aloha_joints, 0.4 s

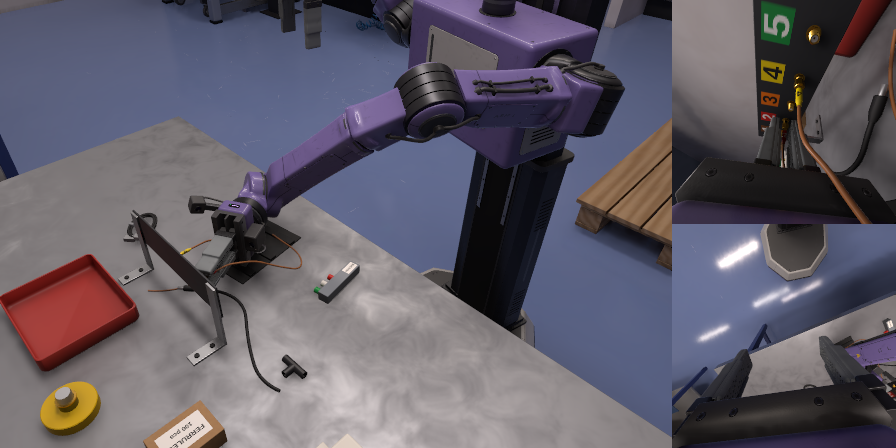R joints 154 42 61 107 97 118 -165, 392 -161 282, 0 0 -100, 0 100 0, 94. L joints 104 -9 30 61 -97 -103 -108, 720 164 79, 72 69 0, 0 0 -100, 15. Torso joints 666. Base. Camera 826 745 623, -38 -68 -63, -87 49 -1
[1.813, -0.160, 0.516, 1.060, -1.686, -1.802, -1.885, 0.15, 2.686, 0.727, 1.060, 1.860, 1.701, 2.058, -2.875, 1.00, 0.666, 0.000, 0.000, 0.000]

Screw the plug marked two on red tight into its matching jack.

[1.927, -0.034, 0.636, 1.204, -1.680, -1.612, -1.615, 0.15, 2.686, 0.727, 1.061, 1.861, 1.702, 2.058, -2.874, 1.00, 0.666, 0.000, 0.000, 0.000]
